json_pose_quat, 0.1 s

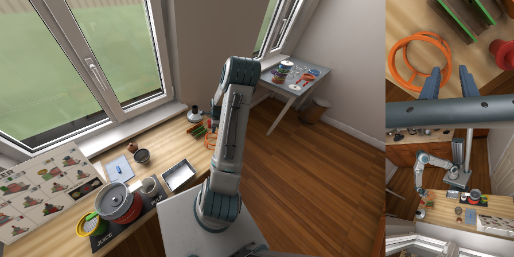R 482 -239 96, 0 -1 -100, 91 -42 0, 30. Base. Camera -4 120 775, 61 -26 -75, -39 -92 0
{"arm": {"position": [0.482, -0.239, 0.096], "rotation": [0.003, 0.842, 0.539, -0.001], "gripper": 0.030}, "base": [0.000, 0.000, 0.000]}

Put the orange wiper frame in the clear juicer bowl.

{"arm": {"position": [0.484, -0.239, 0.078], "rotation": [0.003, 0.843, 0.539, -0.001]}}
